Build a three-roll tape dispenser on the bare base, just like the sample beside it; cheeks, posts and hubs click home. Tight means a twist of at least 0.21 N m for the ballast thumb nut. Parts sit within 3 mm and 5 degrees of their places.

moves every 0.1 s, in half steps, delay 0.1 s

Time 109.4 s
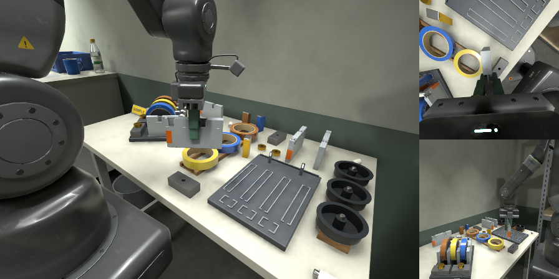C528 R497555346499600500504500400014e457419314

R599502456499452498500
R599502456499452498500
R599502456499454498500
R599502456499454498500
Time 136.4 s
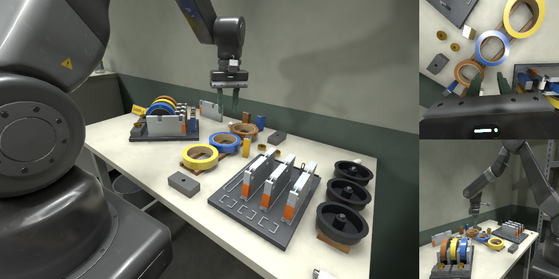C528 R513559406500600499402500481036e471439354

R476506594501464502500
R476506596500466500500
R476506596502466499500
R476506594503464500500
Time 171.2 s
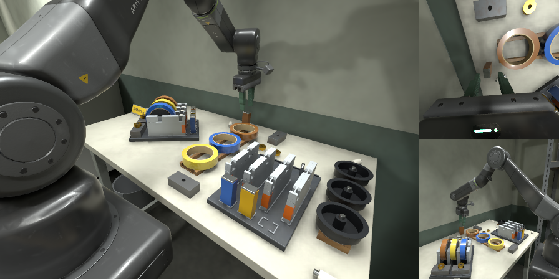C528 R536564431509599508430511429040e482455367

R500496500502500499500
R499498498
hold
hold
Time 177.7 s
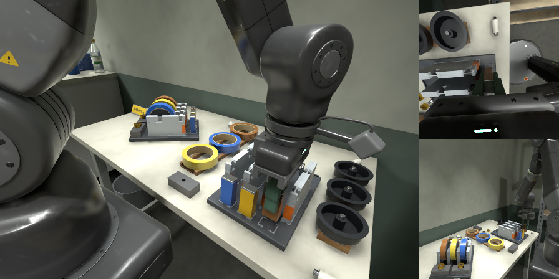C528 R529568309500600500437500423018e487427310

hold
hold
R498500501
R497500502
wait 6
R497514500
R497528500500502500500
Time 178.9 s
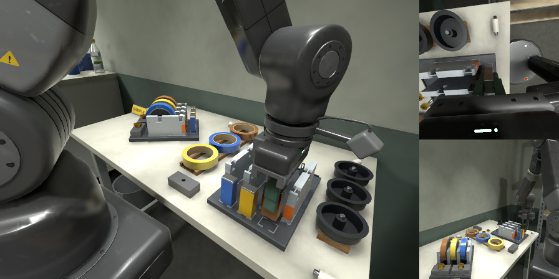C528 R529568310500600500437500422018e488427311

R498528501
R500520500
R499516498
R497518500
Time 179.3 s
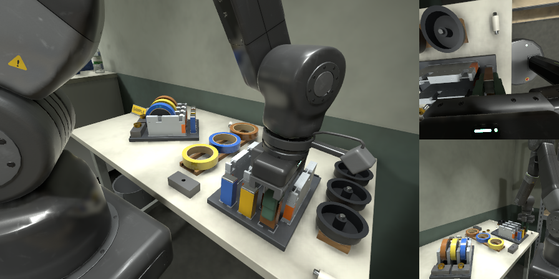C528 R529574309500600500436500423018e493430313

R498520501
R498524501500500500500
R498526501
hold
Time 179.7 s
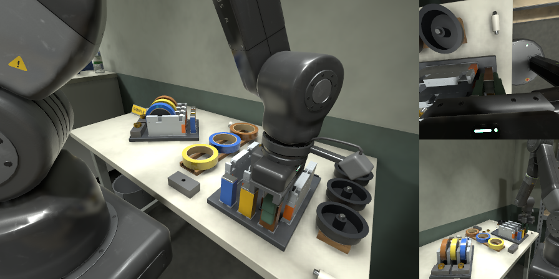C528 R528575309500600500436500423018e494431313

R498516501
R498508501
R498500501
R498492501
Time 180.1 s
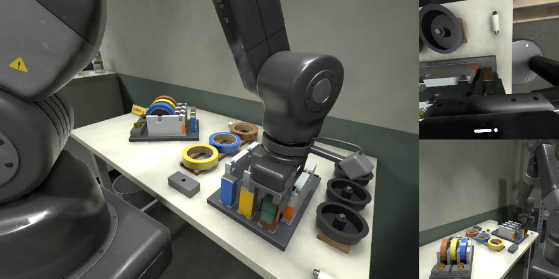C528 R528575309500600500436500423018e494431313

R498490501
hold
hold
R498492501500500500510
hold
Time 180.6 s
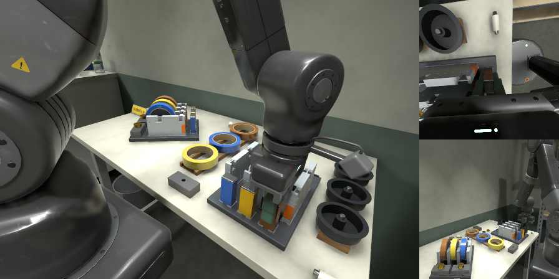C528 R528575309500600500436499423018e493431313

hold
hold
hold
hold
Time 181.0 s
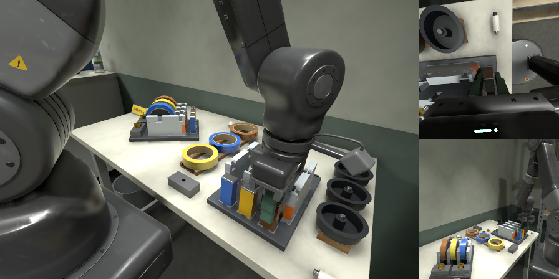C528 R528574310500600500436500423028e493430313

hold
hold
R496500498
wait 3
R498488501
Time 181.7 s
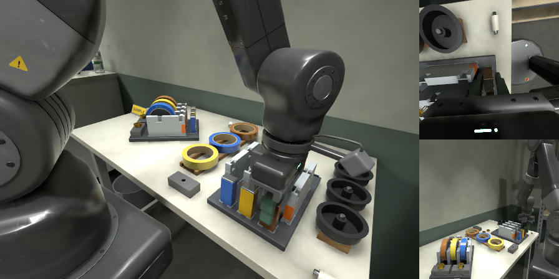C528 R528574309500600500436500423028e493430313

R498474501
R499454498
R503438493
R513438481500498500500
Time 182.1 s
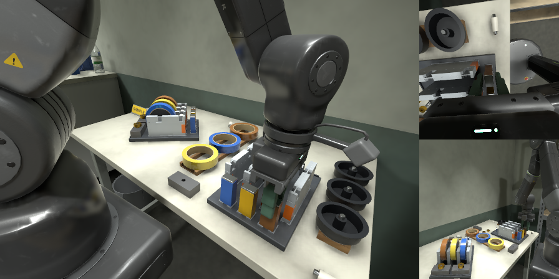C528 R528567309500600500436500423028e484425309

R527452466500498500511
R543482447500496500500
R551512434
R552536433500496500500
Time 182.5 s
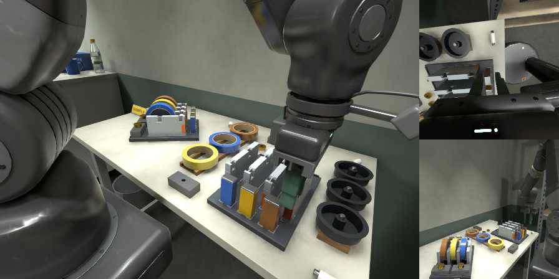C528 R535560300500600500438500422039e485425303

R547548439
R536554454499498498500
R522552469499498498500
R509540486
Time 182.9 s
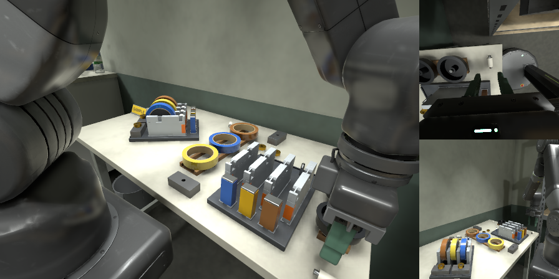C528 R545570289500600501439500421039e500433300

R503524493
R499512498
hold
hold
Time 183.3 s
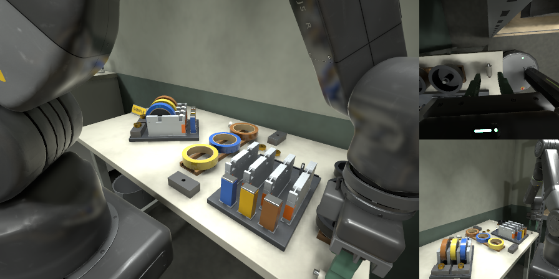C528 R546575287500600500440500420039e504435299

R498498501
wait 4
R498498501
hold
hold
hold
R498506501
R498514501
